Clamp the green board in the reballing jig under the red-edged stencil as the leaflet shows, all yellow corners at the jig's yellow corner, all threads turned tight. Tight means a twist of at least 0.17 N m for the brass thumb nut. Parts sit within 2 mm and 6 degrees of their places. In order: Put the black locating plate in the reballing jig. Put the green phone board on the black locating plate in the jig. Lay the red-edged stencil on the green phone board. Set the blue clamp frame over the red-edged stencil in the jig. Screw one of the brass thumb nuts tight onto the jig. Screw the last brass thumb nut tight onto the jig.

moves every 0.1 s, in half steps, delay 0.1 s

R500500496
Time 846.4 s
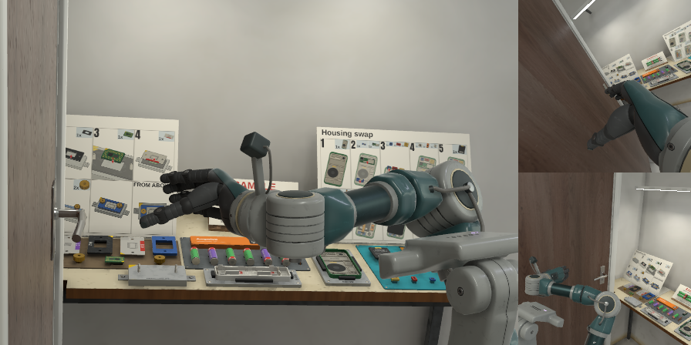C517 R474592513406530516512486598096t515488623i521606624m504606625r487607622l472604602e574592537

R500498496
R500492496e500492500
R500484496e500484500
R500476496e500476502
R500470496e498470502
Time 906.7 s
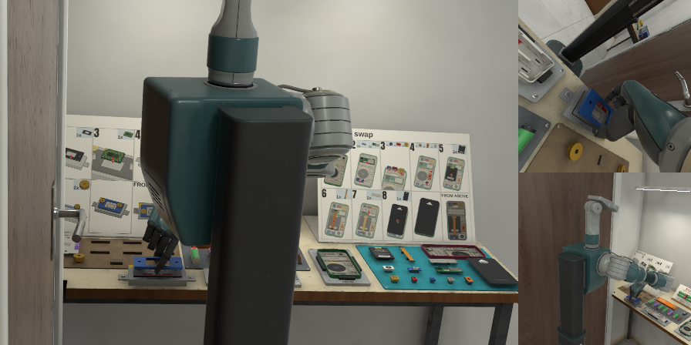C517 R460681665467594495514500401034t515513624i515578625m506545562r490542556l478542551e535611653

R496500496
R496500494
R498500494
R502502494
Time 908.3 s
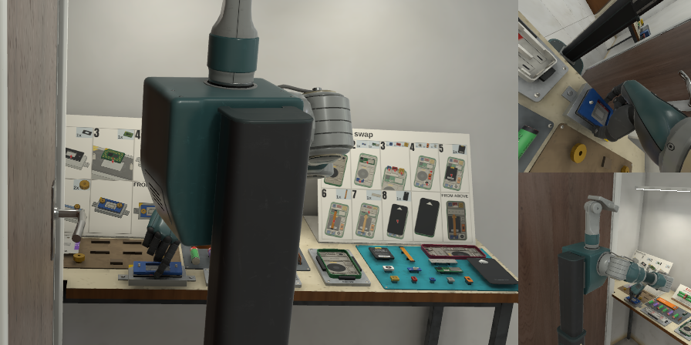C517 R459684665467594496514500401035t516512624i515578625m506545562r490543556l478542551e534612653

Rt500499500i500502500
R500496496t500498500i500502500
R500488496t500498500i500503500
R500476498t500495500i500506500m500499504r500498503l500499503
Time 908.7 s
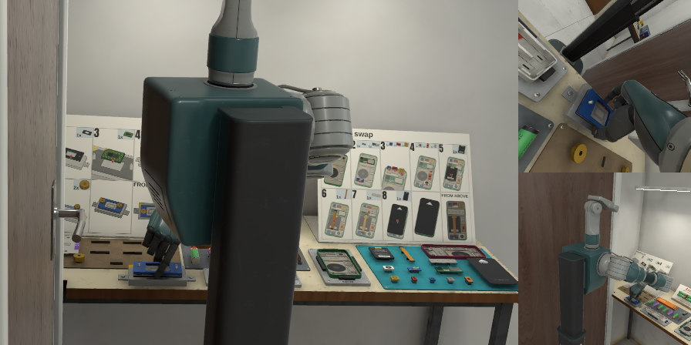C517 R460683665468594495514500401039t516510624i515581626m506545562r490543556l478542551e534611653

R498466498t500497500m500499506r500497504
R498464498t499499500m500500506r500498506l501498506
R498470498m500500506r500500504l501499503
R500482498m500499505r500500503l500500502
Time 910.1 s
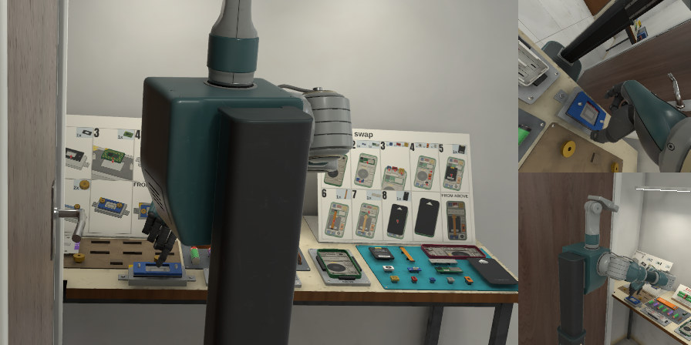C517 R460675665467594495514500401066t515497624i520598626m505556609r490540566l478539559e536608654

Rm501547517
Ri502503499m501529502
hold
hold
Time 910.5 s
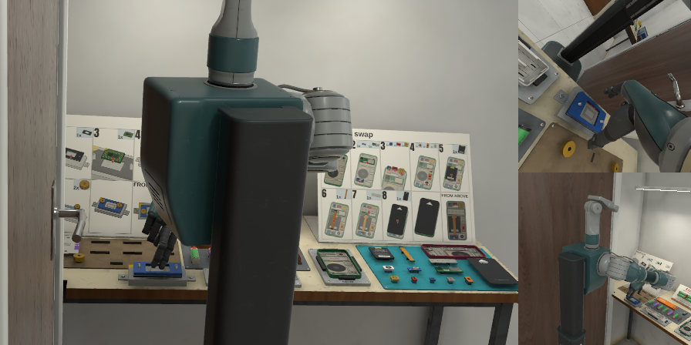C517 R460675665467594495514500401096t515488623i523604625m506606626r490540566l478539559e536608654

R498492506502508498500t500509501i501496500m500496499
R496486516500520494500t500515502i501490501m500489500
R497488522500534488500t500515501i500490500m500488500
R495496526498550484500t500512500m500487500e506490504
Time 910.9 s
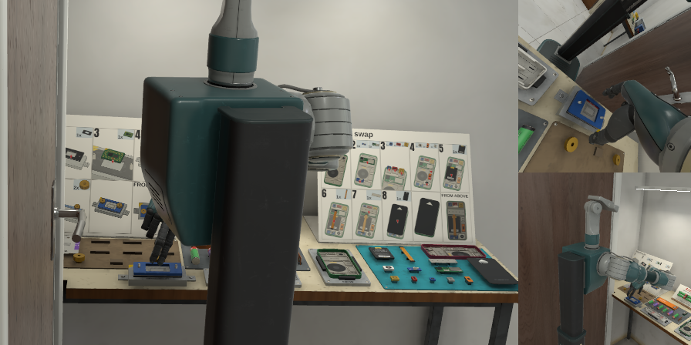C517 R459674669472596500500500400079t515501625i524594627m506597625r490540566l478539559e537607655

R493500534496564480500t500510500i500493499m500488500e506492502
R493504540492574478500t500512500i500490500m500488500e504496500
R493508542490578480500t500513500i500489500m500488500e504500500
R493510542488578482500t500510500i500489500m500488500e504502500
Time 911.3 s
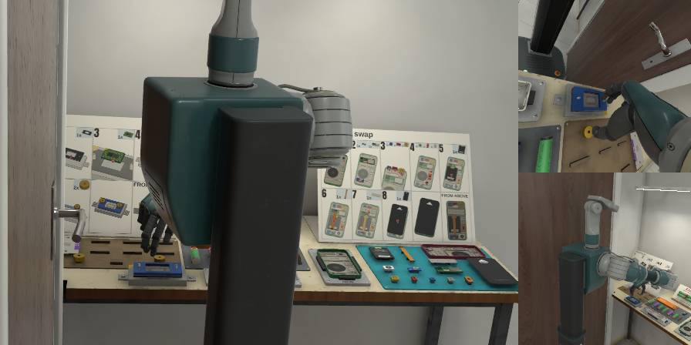C517 R458675677488599504450498414052t515515625i524583626m506581625r490540566l478539559e538606655

R495512534488564486500t500502500i500489500m500495500
R497514524490548490500t500502500i500495500m500495500
R496514514494532494500t500499500i500499500m500499500
R498512510496518498500t501509498i500496499m500494499r500500499l501500499
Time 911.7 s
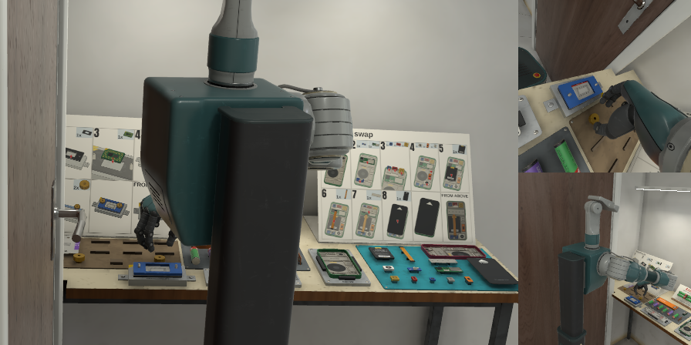C517 R458678684497600498421497439040t515520625i524575626m506574625r490540566l478539559e539607654

R500508504t500502500i500497500m500498500r500499500l501500500
R500504498t500508499i500495499m500496499r500500499
Rt500498500i500500501m500501500r500500501
Rt500498500i500501500
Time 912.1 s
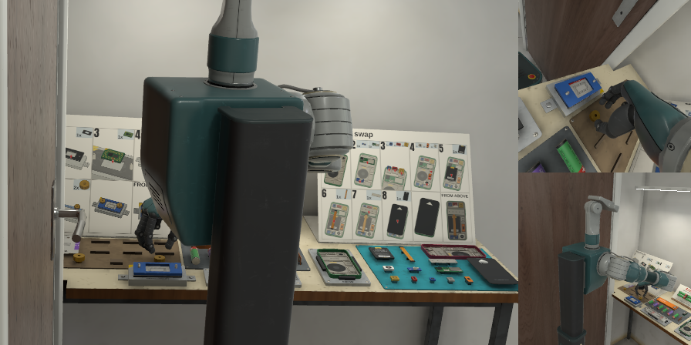C517 R458679684497600498419496442030t515526624i524570625m506570625r490540565l479539559e538608654

R500500498
hold
hold
hold
R500508496
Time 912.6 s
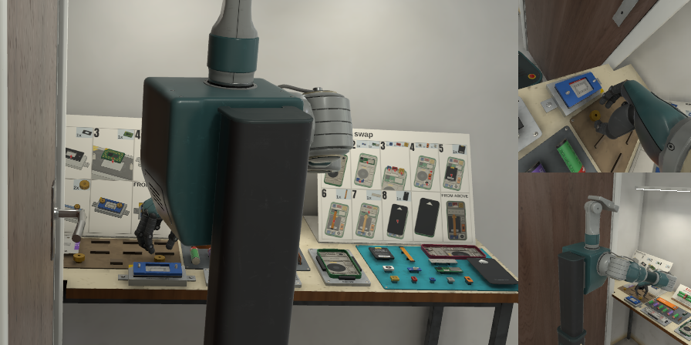C517 R458679685497600498419496441035t515522624i524572625m506572625r490540566l479539559e538608654

R502516498
R502522498
R500522498
R498520496
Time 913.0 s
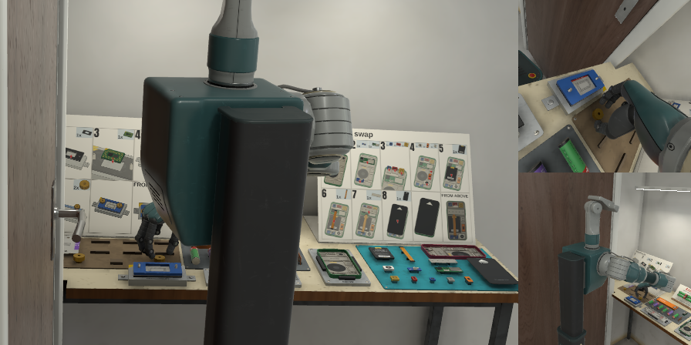C517 R458684685496600498419496441035t515522624i524572625m506572625r490540566l479539559e537611653

R500514498
R500508498
hold
R498500496
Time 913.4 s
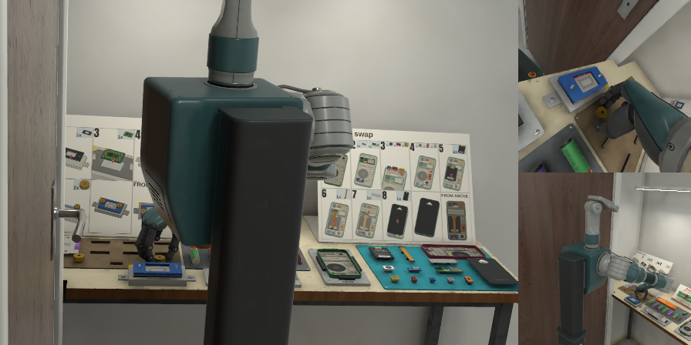C517 R458686685497600498419496441035t515522624i524572625m506572625r490540566l479539559e536612653

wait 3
Rt500504500i500495500m500496500
hold
Rt500504500i500495500
Rt500503500i500495500m500496500
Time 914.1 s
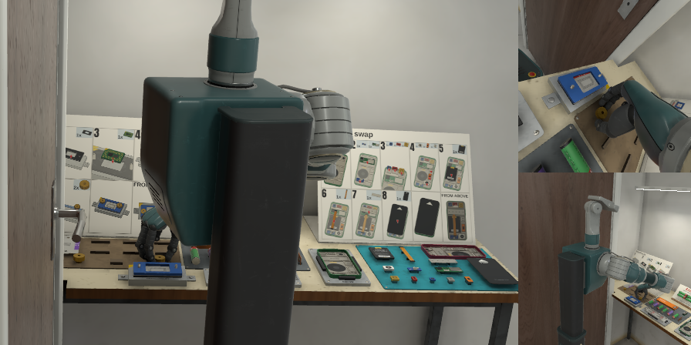C517 R458686684497600498419496441027t515526624i524567625m506568625r490540566l479539559e536612653

Rt500503500i500495500
Rt500503500i500495500m500496500
Rt500499500i500495500m500496500
Ri500500499m500496501
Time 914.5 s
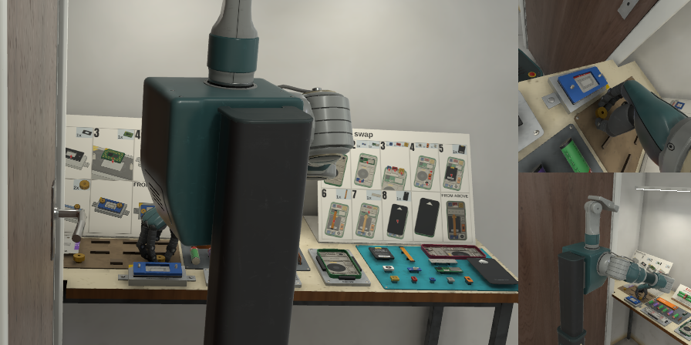C517 R458686684497600498419496441021t515527624i524563626m506563625r490540566l479539559e536612653

Ri500501499m500496500
Rm500495500
Rt500502500i500499500m500499499
Rt500507499i499497500m500498499r500500498l500500499
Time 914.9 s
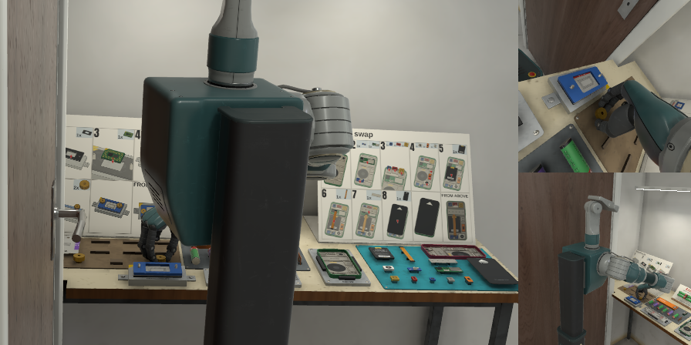C517 R458686685497600498419496441021t515526624i524563625m506560626r490540566l479539559e536612653

Rr500500497l500500497
Rt500507499i499497500m500497499
R500496498t501508498i500496499m500496498r500500497
R500490498t501509498i500495499m500495498r500500497l500500498
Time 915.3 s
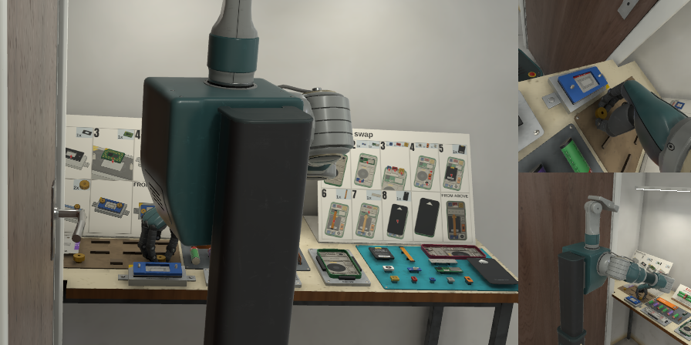C517 R458686685497600498419496441019t515528624i523562626m506561625r490540563l479540557e536612653

R500480498l501501498
R498468496t501509498r500500497l501501498
R502460492500496498500l500501498e510476508
R508456484500488498500i499495498r500500497l500500498e514472508
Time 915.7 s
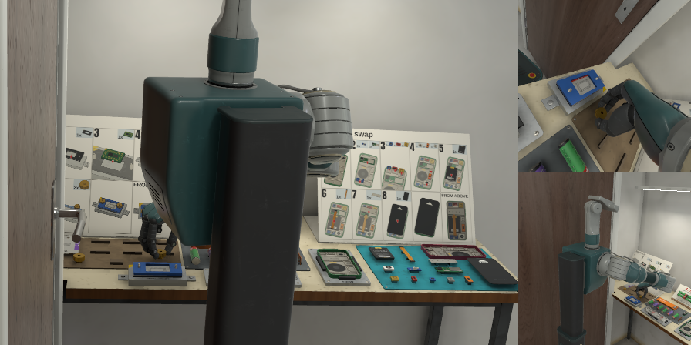C517 R459680684497600498420496440018t515528624i524562626m506560625r491540560l479541554e538609654

R511462478500468500500e496480508
R513478476500440500500r499501498l500501498e464490505
R513490474500422500500e436494507
R511494474498414500500t501512497i499495498m500495498e428494502
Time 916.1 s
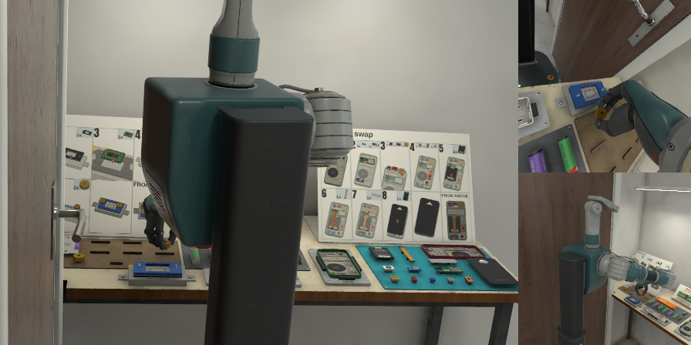C517 R462675680498600497448497414018t515528624i524562625m506560625r490541557l478541552e533605656

R513496474498414500500t501513496i499494498r500501499e428492502
R513496474500414498500t501514496m500494498e434490499
R515498474500414498500i499493498r500502499e442490497
R513498474500412498500e452492495
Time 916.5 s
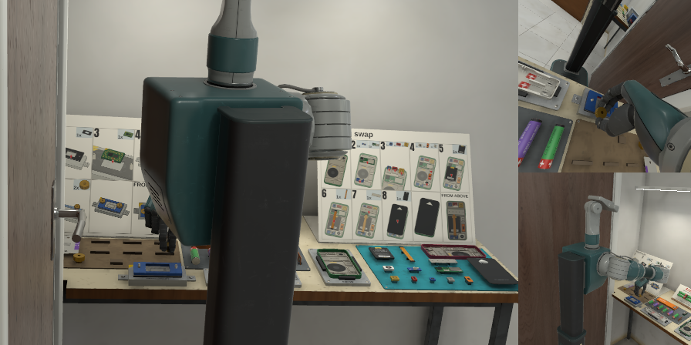C517 R465674675500600497509497400017t515529624i524562625m506560625r490542556l478542551e521603656

R513500474500412500500e462488499
R513502472500414500500
R513502476500424498500
R512504480498438498500
